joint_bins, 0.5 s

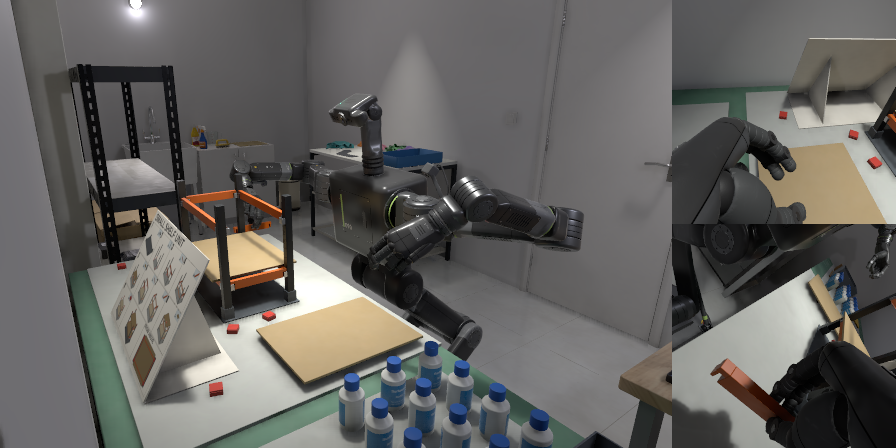R joints 102 114 -90 110 -43 91 73, 241 -434 94, 25 19 -95, -20 97 14, 6, tips 15 34 124, 24 55 125, 6 54 125, -9 40 61, -19 36 57. L joints 93 119 -61 124 -50 63 -154, 297 372 242, 7 -64 -77, -99 -10 0, 29, tips 15 -25 125, 24 -69 126, 7 -69 125, -10 -40 66, -21 -39 60. Torso joints 219. Base. Camera 867 1055 598, -53 -79 -30, -83 55 0

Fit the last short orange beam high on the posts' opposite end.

154 100 135 89 195 146 131 0 128 128 128 128 128 128 128 128 128 128 128 128 128 128 128 128 128 126 128 127 127 127 78 128 128 128 128 128 128 128 128 128 128 128 128 128 128 128 130 128 128 128
